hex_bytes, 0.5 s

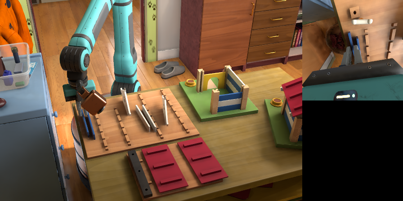R -262 786 1084, 1 100 1, 95 -1 32, 10. Camera 839, 0 56 83, 100 1 0

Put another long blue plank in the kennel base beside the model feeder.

7FB80084F800800800E91
